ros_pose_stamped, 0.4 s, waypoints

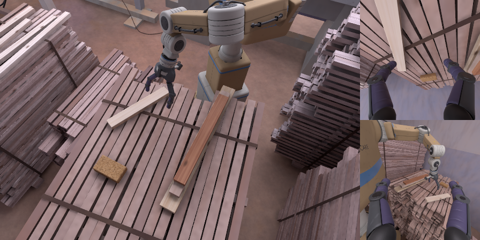R 270 -74 1342, 8 99 -7, 98 -7 18, 126, tips 0 -74 146, 0 74 147. L 475 283 1120, 36 21 -91, -48 88 1, 105, tips 0 61 146, 0 -61 147. Camera 568 850 1874, -16 -49 -85, -95 31 0
right_pose: {position: {x: 0.2700, y: -0.0742, z: 1.3420}, orientation: {x: -0.491, y: -0.542, z: -0.541, w: 0.415}}
right_gripper: {position: 0.1261}
right_thumb: {thumb_x: 0.0000, thumb_y: -0.0744, thumb_z: 0.1461}
right_index: {index_x: 0.0000, index_y: 0.0736, index_z: 0.1467}
left_pose: {position: {x: 0.4750, y: 0.2827, z: 1.1199}, orientation: {x: -0.240, y: 0.947, z: 0.058, w: 0.204}}
left_gripper: {position: 0.1046}
left_thumb: {thumb_x: 0.0000, thumb_y: 0.0607, thumb_z: 0.1464}
left_index: {index_x: 0.0000, index_y: -0.0605, index_z: 0.1465}

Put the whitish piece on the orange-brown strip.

right_pose: {position: {x: 0.2701, y: -0.0747, z: 1.3421}, orientation: {x: -0.490, y: -0.543, z: -0.541, w: 0.415}}
left_pose: {position: {x: 0.5235, y: 0.2243, z: 1.0872}, orientation: {x: -0.178, y: 0.958, z: 0.042, w: 0.219}}
left_gripper: {position: 0.1048}
left_thumb: {thumb_x: 0.0000, thumb_y: 0.0608, thumb_z: 0.1463}
left_index: {index_x: 0.0000, index_y: -0.0606, index_z: 0.1465}
